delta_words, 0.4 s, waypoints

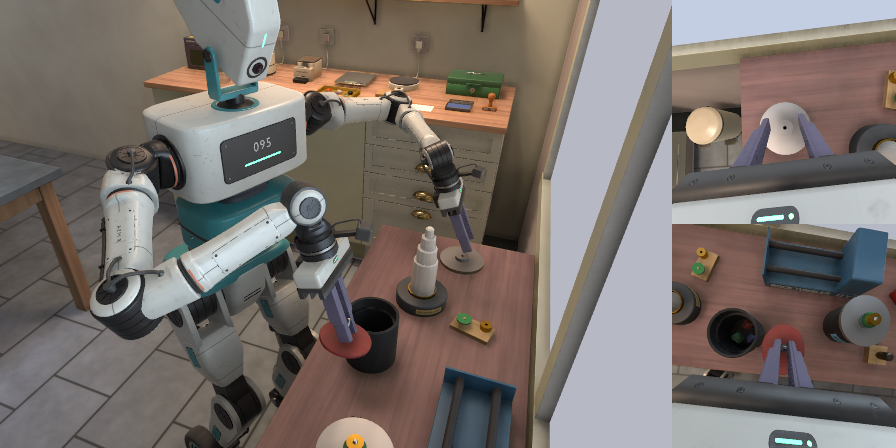R 21 611 610, 27 95 -12, -38 -1 -93, 13. L 354 709 1040, 39 91 -13, -31 0 -95, 52. Base. Camera 779, 0 53 85, 100 0 0

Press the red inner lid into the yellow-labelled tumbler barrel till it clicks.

R right 32 up 16 away 75 tipaway 2 ccw 7 tipleft 6 close 4 L right 0 tipaway 0 B500500500
